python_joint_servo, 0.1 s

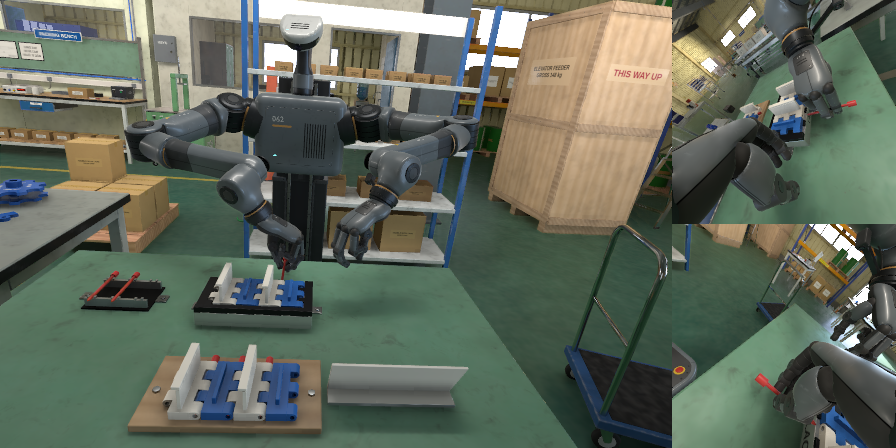R joints 62 50 -66 106 97 -57 -35, 509 -3 43, -2 0 -100, -8 100 0, 1, tips 17 38 123, 24 56 124, 6 55 125, -13 42 57. L joints 64 76 -69 117 88 -44 0, 566 149 100, 0 0 -100, -58 81 1, 29, tips 17 -24 123, 26 -70 125, 6 -69 125, -13 -40 66. Torso joints 643. Base. Camera 1299 60 458, -93 6 -36, 4 100 8
right.servo_j([1.077, 0.872, -1.145, 1.847, 1.694, -0.989, -0.610])
right.gripper.move(0.001)
right.move_thumb(0.017, 0.038, 0.123)
right.move_index(0.024, 0.056, 0.124)
right.move_middle(0.006, 0.055, 0.125)
right.move_ring(-0.013, 0.042, 0.057)
left.servo_j([1.124, 1.331, -1.210, 2.037, 1.530, -0.760, 0.000])
left.gripper.move(0.029)
left.move_thumb(0.017, -0.024, 0.123)
left.move_index(0.026, -0.070, 0.125)
left.move_middle(0.006, -0.069, 0.125)
left.move_ring(-0.013, -0.040, 0.066)
torso.move(0.643)
base.move(0.000, 0.000, 0.000)

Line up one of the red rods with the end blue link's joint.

right.servo_j([1.079, 0.869, -1.145, 1.844, 1.687, -0.986, -0.606])
right.gripper.move(0.000)
right.move_thumb(0.018, 0.047, 0.120)
right.move_index(0.024, 0.051, 0.123)
right.move_middle(0.006, 0.049, 0.122)
right.move_ring(-0.013, 0.041, 0.057)
left.servo_j([1.124, 1.331, -1.210, 2.036, 1.531, -0.760, -0.001])
left.move_thumb(0.017, -0.023, 0.124)
